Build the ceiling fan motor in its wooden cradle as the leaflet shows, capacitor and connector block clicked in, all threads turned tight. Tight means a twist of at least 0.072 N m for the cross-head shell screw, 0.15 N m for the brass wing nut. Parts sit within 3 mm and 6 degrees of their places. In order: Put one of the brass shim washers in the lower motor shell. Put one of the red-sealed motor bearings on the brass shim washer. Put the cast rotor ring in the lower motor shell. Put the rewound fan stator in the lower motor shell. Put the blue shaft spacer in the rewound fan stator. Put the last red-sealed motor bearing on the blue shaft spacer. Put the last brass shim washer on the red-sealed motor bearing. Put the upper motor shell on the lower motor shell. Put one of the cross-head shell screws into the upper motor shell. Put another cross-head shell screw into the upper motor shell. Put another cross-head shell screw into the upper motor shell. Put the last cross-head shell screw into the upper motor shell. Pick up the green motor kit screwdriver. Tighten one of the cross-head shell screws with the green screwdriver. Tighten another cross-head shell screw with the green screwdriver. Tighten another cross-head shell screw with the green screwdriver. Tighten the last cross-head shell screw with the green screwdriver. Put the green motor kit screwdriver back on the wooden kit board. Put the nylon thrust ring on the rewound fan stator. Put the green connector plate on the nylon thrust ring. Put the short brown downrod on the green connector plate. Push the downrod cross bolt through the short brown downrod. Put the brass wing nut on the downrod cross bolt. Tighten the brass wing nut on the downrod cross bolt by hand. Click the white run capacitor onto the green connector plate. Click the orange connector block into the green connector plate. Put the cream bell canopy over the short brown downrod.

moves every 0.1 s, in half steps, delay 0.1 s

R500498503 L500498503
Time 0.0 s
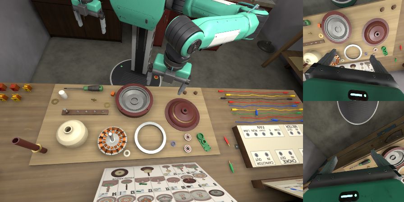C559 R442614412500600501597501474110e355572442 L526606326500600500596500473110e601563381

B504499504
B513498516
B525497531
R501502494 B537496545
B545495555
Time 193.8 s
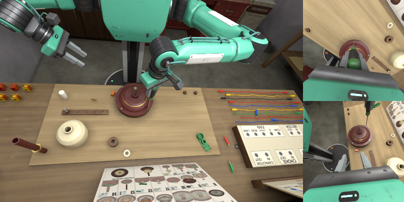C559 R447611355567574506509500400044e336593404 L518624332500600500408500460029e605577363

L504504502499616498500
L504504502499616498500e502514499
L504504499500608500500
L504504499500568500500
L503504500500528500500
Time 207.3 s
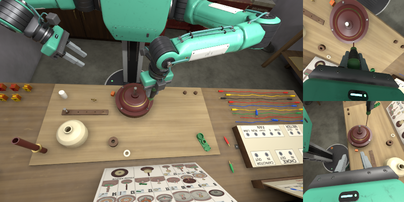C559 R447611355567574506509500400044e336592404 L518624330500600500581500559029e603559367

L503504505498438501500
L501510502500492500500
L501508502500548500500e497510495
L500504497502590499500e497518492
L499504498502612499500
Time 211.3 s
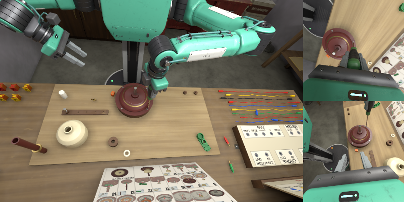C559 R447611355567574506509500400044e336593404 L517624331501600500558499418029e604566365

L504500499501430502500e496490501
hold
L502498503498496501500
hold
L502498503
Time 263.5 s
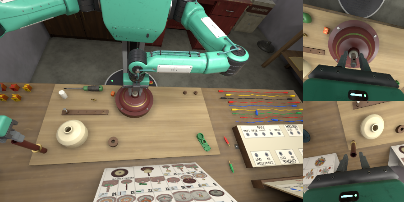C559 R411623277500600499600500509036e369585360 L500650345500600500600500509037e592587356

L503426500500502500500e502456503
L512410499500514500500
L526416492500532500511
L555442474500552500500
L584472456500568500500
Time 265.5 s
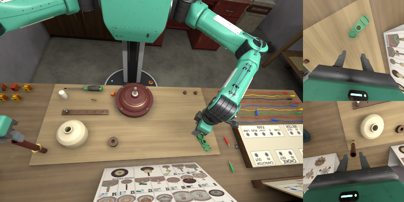C559 R411623277500600499600500509036e369585360 L580655302500600501439500421048e629594382

L563536468497558500500e495512496
L541526478497542500500
L519516489499524498500
L508510497499512498500
hold
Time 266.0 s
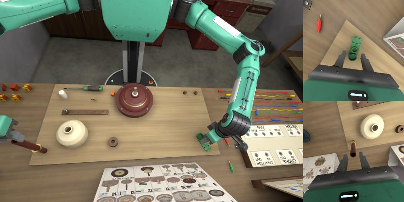C559 R411623277500600499600500509036e369585360 L592663295500600500413500451048e628596381

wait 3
L498498501
hold
L497498502
hold
hold
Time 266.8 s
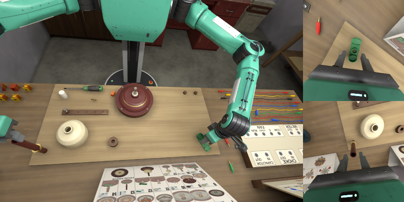C559 R411623277500600499600500509036e369585360 L592663295500600500413500451048e628596381

hold
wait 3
L500512497500502500500
L501528494500506500500
L500532497
L500524500
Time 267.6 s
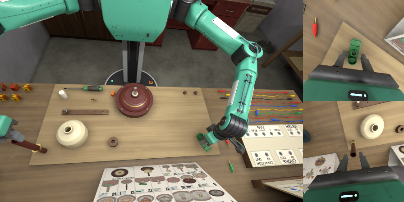C559 R411623277500600499600500509036e369585360 L592668294500600500411500454048e627598380

L498516501
L498510501
L500506503
hold
hold
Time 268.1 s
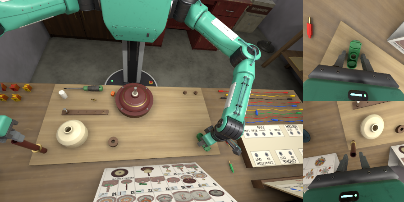C559 R411623277500600499600500509036e369585360 L592671294500600500411500454048e626600380

L501498502500500500478
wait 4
L500498503500500500492
hold
hold
L489474508500494500500
L474448516500488500500
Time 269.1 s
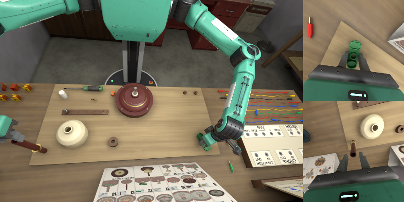C559 R411623277500600499600500509036e369585360 L592671295500600500412500453033e627599380

L449438531500480500500e504472502
L423442544500472500500e502472499
L411448551500468500500
L410452553501466502500
L409452552501466502500
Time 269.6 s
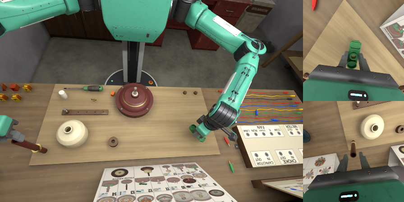C559 R411623277500600499600500509036e369585360 L574656304501600499425500434033e628593381

L409456555501466502500
L406458554501468502500e478480476
L406460554501468502500
L406460554501466502500
L406460554501466502500
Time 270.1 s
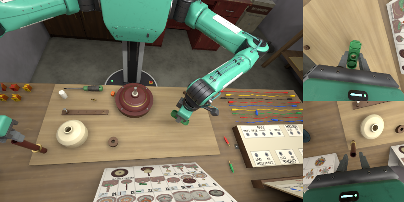C559 R411623277500600499600500509036e369585360 L550645318500600499449500414033e622588375

L406462554501468502500
L406464554501468502500
L407466556500466500500e445476460
L406468557500466500500
L404472555501466502500
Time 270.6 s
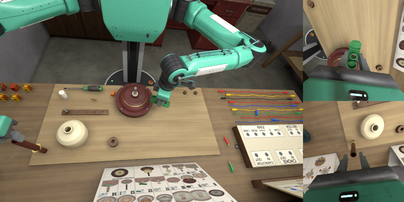C559 R411623277500600499600500509036e369585360 L524635332501600499478499403033e609582365

L409478555501468502500
L415486550501472502500
L431496541501476502500
L455508529501482502500e461496483
L479512515500490500500e481502491
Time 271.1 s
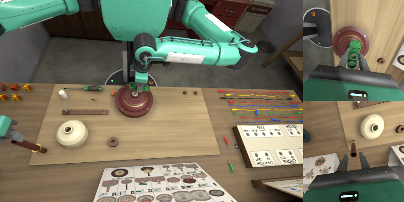C559 R411623277500600499600500509036e369585360 L502632345500600500504500400033e593580357

L495508506e492506496
L501504504500498500500
hold
L501498502
hold
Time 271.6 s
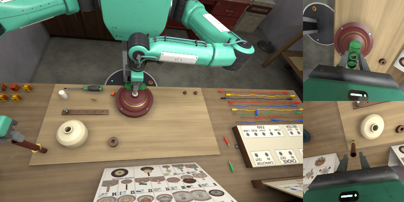C559 R411623277500600499600500509036e369585360 L500634346500600500507500400033e592580357

hold
hold
hold
L504498502
L504500502
L504500502
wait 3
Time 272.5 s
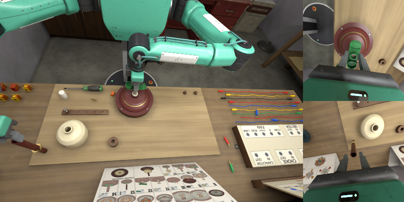C559 R411623277500600499600500509036e369585360 L500634346500600500507500400033e593581357

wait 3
L502500503
L502506503
L503510500
L503510500
L501508502498498501500
L502508503
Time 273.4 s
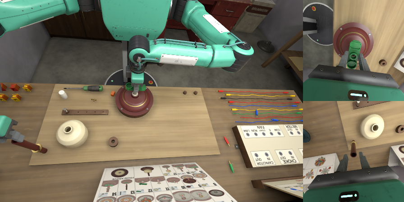C559 R411623277500600499600500509036e369585360 L501637345500600500508500400033e593582357

L502508503
L501508502
hold
hold
hold
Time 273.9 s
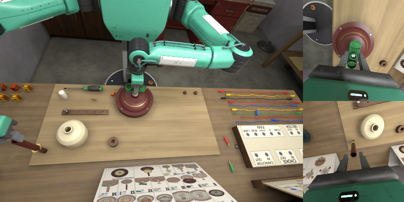C559 R411623277500600499600500509036e369585360 L500638346500600500508500400033e593583357

R502518503 L502518503
R501542502 L502538503
R502556499 L503542500
R503556500 L503532500
R504548502 L502522503
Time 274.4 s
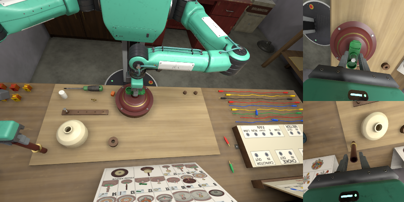C559 R411634276500600499600500509036e368590360 L500646345500600500508500400033e593588356

R502538503501500502500 L502514503
R501526502
R501516502 L503502500
hold
R502500503
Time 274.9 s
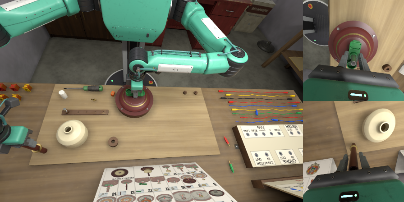C559 R411641276500600500600500509036e368593360 L500648345500600500508500400033e593589356

R502498503500500500477 L502498503500500500510
L502498503500500500509
hold
hold
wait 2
R501464502 L505472504500494500500
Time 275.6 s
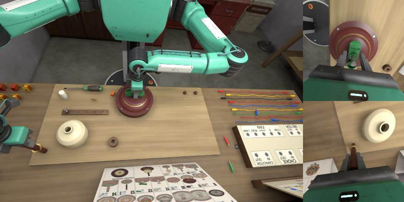C559 R411642276500600500600500509022e368593360 L501648346500600500508500400042e593589356

R505430504 L516446508500482500500e515466507
R524410517499498498500 L547436521498462501500
R544414535 L575442533500442503484
R561424548500498500500 L593450538501434502500
R570436554 L598458541503430500500
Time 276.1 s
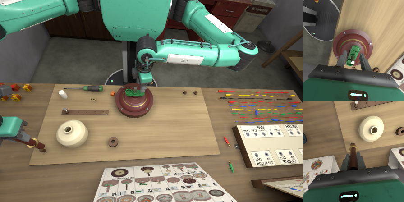C559 R416624281500600500600500510022e368585360 L512635350499600499540500408026e607581364

R575448557500498500500 L598462541502430499500
R579454560500498500500e513478491 L598464541500432500500e590480576
R582458564e514462492 L599466540500432500500e589480584
R582462564502498499500e519466489 L600468542503432500500
R582466564e524474485 L600470542503432500500
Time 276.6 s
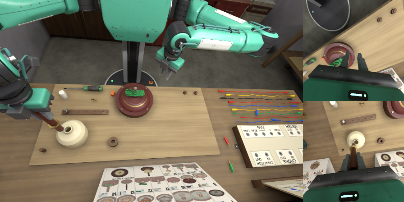C559 R437612297500600500599500511022e371578359 L538626360500600499587500451026e631576385

R584472563500498500500e526460489 L596472540500434500500
R582474564500498500500e529456489 L587480537500440500500
R583474566 L572486533502450499500
R582476564500498500500 L547498521502466499500
R581482563500496500500 L524506510500480500500
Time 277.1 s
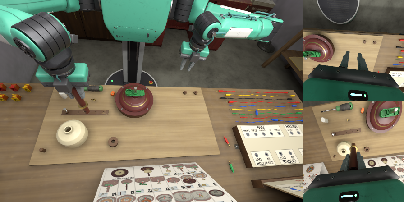C559 R457605312500600500599500513022e376571357 L559621369499600500600501499026e644577406

R582482564 L511506505500490500500
R582484564
R583486566502498499500e555478478
R582488564
R583492566499498498500
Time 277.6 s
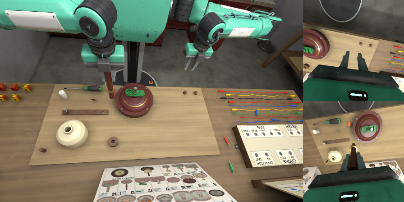C559 R481601331499600500599501515022e394564349 L563622371499600500600501509026e646578411

R581496566499498498500
R569502556
R555508547502498499500
R532514529
R513514515
